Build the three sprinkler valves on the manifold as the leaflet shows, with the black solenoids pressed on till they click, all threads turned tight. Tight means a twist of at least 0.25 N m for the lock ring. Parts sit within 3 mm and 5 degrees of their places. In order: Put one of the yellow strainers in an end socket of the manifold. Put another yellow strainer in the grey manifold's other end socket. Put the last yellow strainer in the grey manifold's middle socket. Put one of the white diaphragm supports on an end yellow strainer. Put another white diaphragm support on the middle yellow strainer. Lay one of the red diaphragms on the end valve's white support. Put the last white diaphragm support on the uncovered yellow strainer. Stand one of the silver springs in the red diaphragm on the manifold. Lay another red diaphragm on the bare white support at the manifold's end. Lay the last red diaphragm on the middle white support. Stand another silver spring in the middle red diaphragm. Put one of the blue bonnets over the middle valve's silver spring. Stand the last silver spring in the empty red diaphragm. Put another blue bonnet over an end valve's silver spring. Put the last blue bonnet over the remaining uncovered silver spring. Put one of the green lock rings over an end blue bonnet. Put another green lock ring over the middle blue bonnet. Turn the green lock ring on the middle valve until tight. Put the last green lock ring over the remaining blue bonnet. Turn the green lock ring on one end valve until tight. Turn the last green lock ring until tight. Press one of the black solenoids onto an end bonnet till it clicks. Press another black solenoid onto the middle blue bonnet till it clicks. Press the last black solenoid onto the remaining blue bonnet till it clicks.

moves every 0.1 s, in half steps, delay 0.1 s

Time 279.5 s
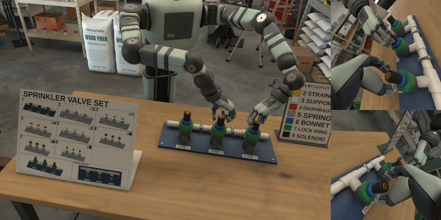C535 R563639438500600500600500498041t513512604i520566605m505565605r492534554e475581458 L596640433500600500591500541040t513488605i520434606m505434605r492466554e605564507

Lr500500501
Lt500499500r500500501
hold
R499492502 L498492503
R499478502 L498480503
R493458503 L500460507
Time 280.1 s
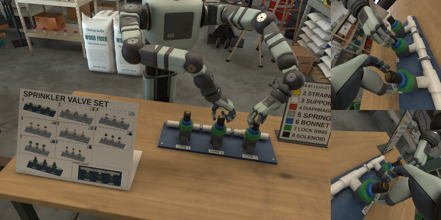C535 R563638438500600500600500498040t513513604i520566605m505565605r492533555e475580458 L596639433500600500591500541040t513487605i520434606m505434605r491466555e606563508

R484436507 L500436512
R461434514t500496500i499503500m500504500 L506428529t500503500i500497500m500497500
R431448521t500493500i499507500m500507500e436490494 L515436556t500507500i500493500m500493500
R409464526t500490500i500510500m500510500 L523446577t500510500i500490500m500490500e544446562
R400472530t500489500i500511500m500511500 L526454588t500511500i500489500m500489500
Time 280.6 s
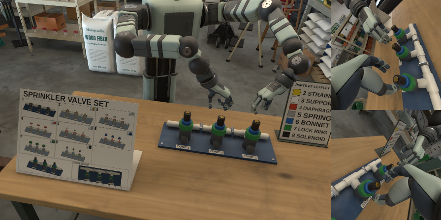C535 R552624441500600499600500498049t513509604i520571605m505570605r492533555e461575456 L599623442500600500591500541049t512491605i520430606m505430605r491466555e613547519

R397472531t500489500i500509500m500511500 L529458595t500511500i500489500m500489500
R399472532t500492500i500507500 L529458595t500508500
R399472532 L529460590
R397474531e410494529 L526464584
R398472529e412498540 L521470569
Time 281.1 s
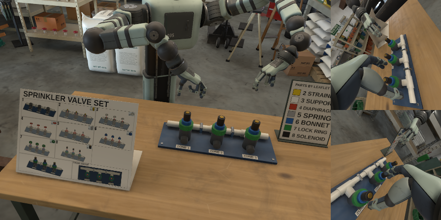C535 R525616449501600499600499498075t513496604i520583605m505583605r492533555e433573462 L607612466500600499591501541074t512504605i520417606m505417605r491466555e622535542

R398474529 L514480546
R401474528 L506488525
R407476525
R425480522 L501498503
R450486516
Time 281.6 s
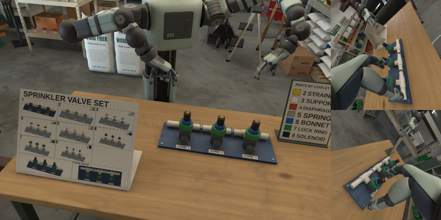C535 R498610456501600499600499498075t513495604i520583605m505583605r492533555e411570477 L609608475499600500591501541075t512504605i520417606m505417605r491466555e623533548

R473492509502500501500
hold
R499498502
hold
hold
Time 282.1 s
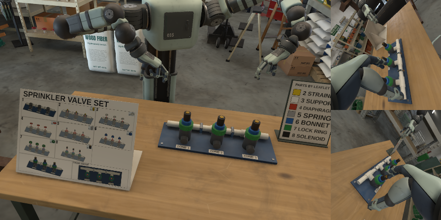C535 R493608458500600500600500498075t513495604i520583605m505583605r492533555e409569479 L610609474499600500591501541074t512504605i520417606m505417605r491466555e623533548

hold
hold
R501500503 L500498500
hold
hold
R501498503
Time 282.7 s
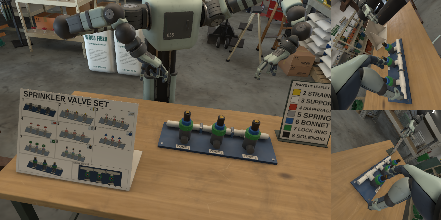C535 R493609458500600500600500498075t513495604i520583605m505583605r492533555e409569479 L610608474499600500591501541074t512504605i520417606m505417605r491466555e623533548

hold
hold
hold
hold
hold
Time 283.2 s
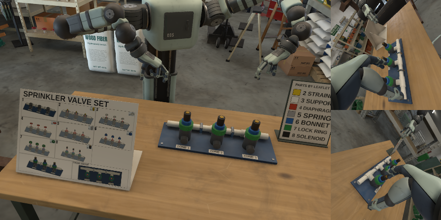C535 R493608458500600500600500498075t513495604i520583605m505583605r492533555e409569479 L610608474499600500591501541074t512504605i520417606m505417605r491466555e623533548

hold
hold
hold
hold
hold
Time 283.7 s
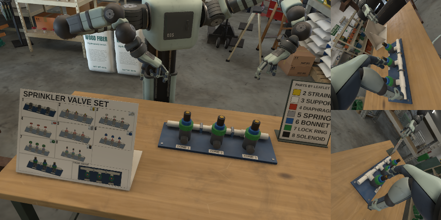C535 R493608458500600500600500498075t513495604i520583605m505583605r492533555e409569479 L610608474499600500591501541074t512504605i520417606m505417605r491466555e623533548

done
